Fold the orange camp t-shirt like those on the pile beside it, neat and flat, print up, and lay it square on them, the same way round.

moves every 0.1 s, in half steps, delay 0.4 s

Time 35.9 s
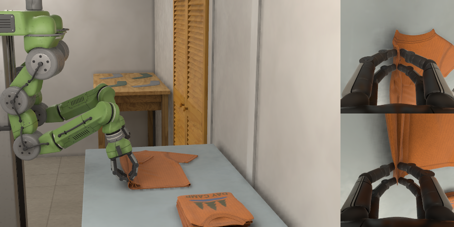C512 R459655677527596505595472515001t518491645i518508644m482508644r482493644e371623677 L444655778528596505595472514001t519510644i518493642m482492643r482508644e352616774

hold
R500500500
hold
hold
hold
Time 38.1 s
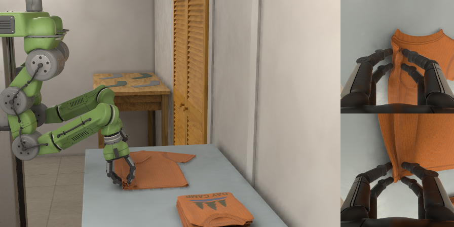C512 R457656677523597504596477515016t518484647i518516646m482516647r482484646e371624677 L441657778523597504596477515017t518516647i518484647m482484646r482516646e353616774

R497498500499500507500t500497500i500503500m500504500r500496500 L497498500498500506500t500504500i500496500m500496500r500504500
R497498500498500509500t500498500i500502500m500502500r500498500 L497498500498500509500t500501500i500499500m500499500r500501500
R500500500500500500500t500496500i500504500m500504500r500496500 L500500500500500500500t500504500i500496500m500495500r500504500
hold
Ri500503500 Lm500497500r500503500
hold
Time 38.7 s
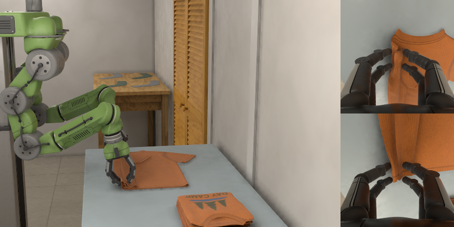C512 R456656677518598503597482515023t518480647i518519646m482520647r482480646e373623677 L440656778518598503597482515023t518520647i518481647m482481647r482519646e355616773

hold
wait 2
R500494500 L500494500
R498478499e500480500 L500478500e500480500
R498464499e500462500 L498462499e500462500
R500456500e500454500 L498456499e498454499
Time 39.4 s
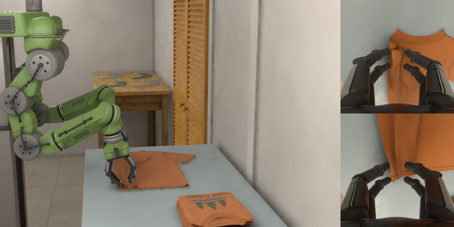C512 R456656677520598504597480515030t518477647i518523646m482522647r482478646e372623677 L440656778520598503597480515029t518522647i518478647m482477647r482523647e354616773

R499460502e498458499 L499462502e498458499
R500470500e498470499 L499472502e500470500
hold
hold
hold
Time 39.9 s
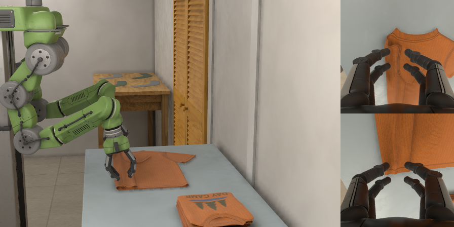C512 R456649677520598504597480515030t518477647i518523646m482522647r482478646e373615677 L440649777520598503597480515029t518522647i518478647m482477647r482523647e354608773

hold
R516492505500500503500 L525490497500500503500
R535484510499500504500 L551482496498500506500
R546482513499500504500 L565478497498500509500
R546484513498500506500 L565480497499500507500m500501500r500499500
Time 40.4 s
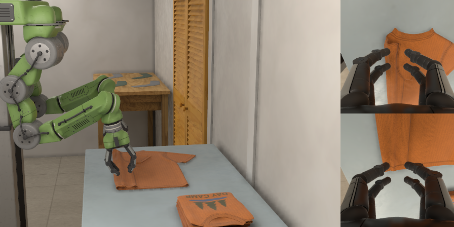C512 R456646677520598503597480515030t518477647i518523646m482522647r482478646e373613677 L440646778520598503597480515029t518522647i518478647m482477647r482523647e354606773

R544486511498500506500 L565482495499500507500
R543486510499500504500t500501500i500499500m500499500r500501500 L562486495498500506500
R543488510499500504500 L559490495498500506500
R544490509499500504500 L559494495499500504500
R544494509499500504500 L562498495500500503500
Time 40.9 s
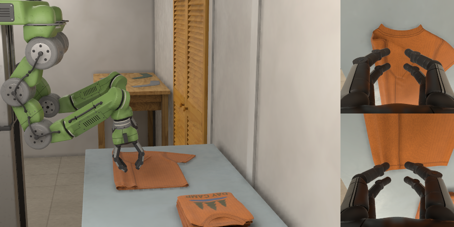C512 R466643679515599502598484515030t518477647i518523646m482523647r482478646e387612676 L454642777514599503598486515029t518522647i518478647m482478647r482522647e374605774

R542496507499500504500 L562500495499500502500
R542498507500500503500e546482505 L560500494499500502500
R542500507500500503500e545484504 L560500494499500502500
R541502506500500503500e546488505 L560502494499500502500
R542504505500500503500e548492504 L560504494499500502500
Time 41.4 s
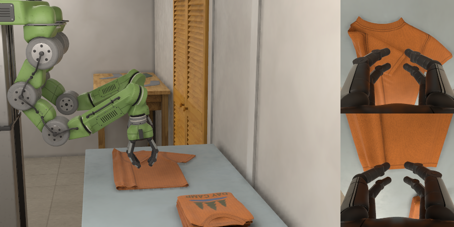C512 R477641681510599501598490515028t518478647i518522646m482522647r482478646e402609677 L470641775508600502598491515029t518522647i518478647m482478647r482522646e394602774

R544504506499500502500 L560504494
R544506506499500502500 L560506494500500500500
R542510505500500503500 L560508494499500502500
R542510505500500503500 L560510494499500502500
R542512505499500502500 L560512494499500502500
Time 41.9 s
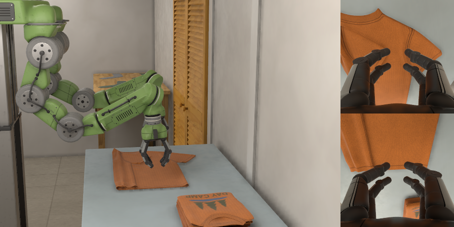C512 R489642683506600501599493515028t518478647i518522646m482522647r482478646e414606678 L487642773505600501599495515029t518522647i518478647m482478647r482522646e410599774

R542514505499500502500 L560514494
R542516502500500503500 L562516492500500500500
R542518502500500503500 L562520492500500500500
R542520502499500502500 L562522492499500502500
R539520502499498502500 L556522493
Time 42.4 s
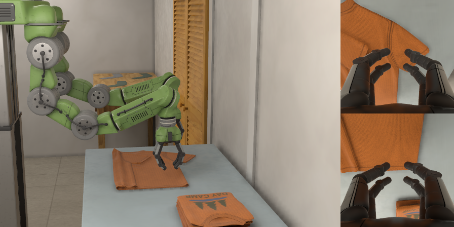C512 R501645684503600500599497515028t518478647i518522646m482522647r482478646e426604679 L503645771502600500599498515029t518522647i518478647m482478647r482522646e427593773

R524512501 L535514494
L511506499
hold
hold
hold
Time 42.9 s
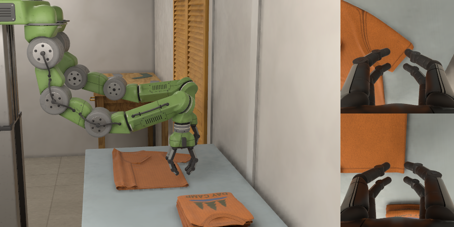C512 R512651684499600500599501516028t518478647i518522646m482522647r482478646e436602680 L519650769499600500599501515029t518522647i518478647m482478647r482522646e442584772

L499498502500500500500
R502500501
R502500501
hold
R497498500 L496498499
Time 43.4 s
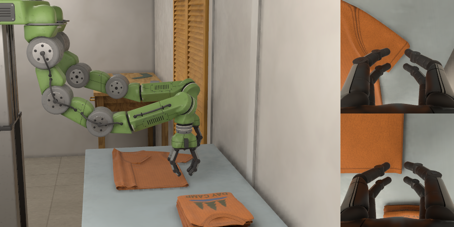C512 R512651684500600500599500516028t518478647i518522646m482522647r482478646e436602680 L520651769500600500599500515029t518522647i518478647m482478647r482522646e442585772

hold
hold
R497506500 L498506503
R496516502 L496516505
R493528502 L495528504
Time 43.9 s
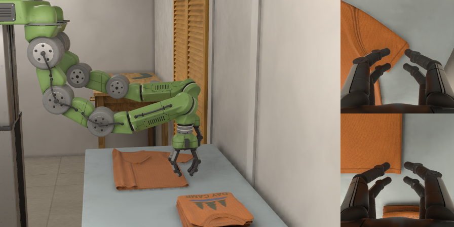C512 R513651685500600500599500516028t518478647i518522646m482522647r482478646e436602680 L520651769500600500599500515029t518522647i518478647m482478647r482522646e442585772

R493534502 L495534504
R492532501 L494532505
R494522501 L495522504
R496510499 L496510502
R497502500
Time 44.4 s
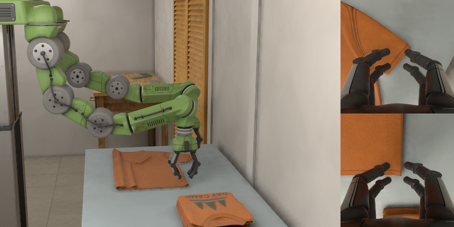C512 R512656685500600500599500516028t518478647i518522646m482522647r482478646e435604680 L520655770500600500599500515029t518522647i518478647m482478647r482522646e442586772

hold
hold
hold
R497498500
hold
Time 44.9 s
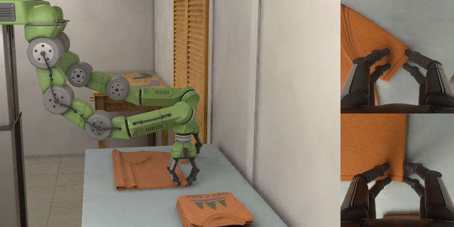C512 R511660685500600500599500516028t518478647i518522646m482522647r482478646e434605680 L519660770500600500599500515029t518522647i518478647m482478647r482522646e442587772

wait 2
L497500500
R497500500 L497502500
R497502500
R497502500 L496500499
L496500499
R497500500 L496502502
R497502500 L496502502
hold
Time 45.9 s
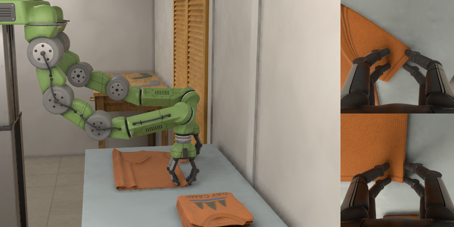C512 R511660685500600500599500516028t518478647i518522646m482522647r482478646e434606680 L519660770500600500599500515029t518522647i518478647m482478647r482522646e442587772

Rr500499500 L497500500
R497502500t500501500i500498500m500498500r500501500 L497502500t500498500i500502500m500502500r500498500
Rt500504499i500494498m500493498r500506499 L496502499t500494498i500507498m500507498r500493498
R496502499t500510497i500485495m500485495r500514496 L493504499t500489496i500516495m500515495r500485495
R494502498t500518493i500475490m500475489r500525490 Lt500482492i500525489m500525489r500475489
R494502498t500523489i500469484m500469483r500531483 L494500501t500479490i500529485m500529485r500471485
R494500501t500516493i500478489m500478489r500523488 L493500499t500485493i500521489m500522489r500479489
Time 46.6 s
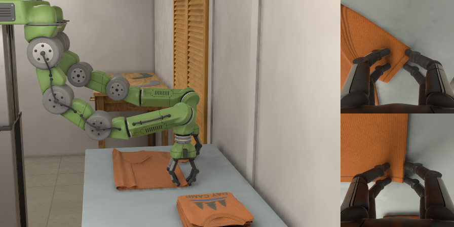C512 R511661685500600500599500516026t518479646i518521646m482521647r482479646e434606680 L519661770500600500599500515027t518521647i518478647m482479646r482521646e442587772

R494500501t500514495i500483492m500481491r500520491 Lt500485494i500520490r500478489
R493500499 L493502499i500521490m500522489
R493502499t500517492i500478488m500476487r500524487 L493502499t500482491i500525486m500526485r500474485
R493504499 L493502499t500480490i500527484m500528483r500472483
Rt500519490i500474485m500472484r500528484 L493504499t500479489i500528483m500529483r500471483
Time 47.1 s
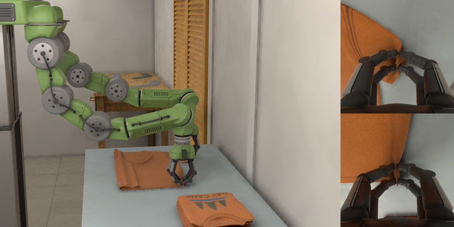C512 R510661685500600500599500516000t518491643i518506642m482507642r482492642e433606679 L518662770500600500599500515000t518509642i518494641m482492642r482508642e441588772

R493504499t500520488i500471483m500471482r500530482 L493504499i500529482m500530482r500470482
R493504499t500521488i500470482m500470481r500531481 L491504498t500479488m500530481r500470481
R491504498t500522487i500469481m500468479r500531479 L490506500t500478488i500530481m500531481r500469481
R491504498r500531479
Rr500532479 L493506499
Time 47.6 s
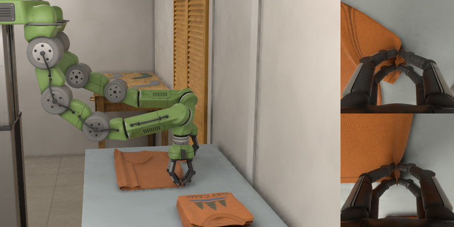C512 R509661685501600500599499516000t518492644i518507643m482507643r482493644e432607679 L517662770501600500599499515000t518508643i518493643m482492643r482507643e440589772

Lm500531480r500469480
Rt500523486i500469480 L494506501
L494504501
hold
hold
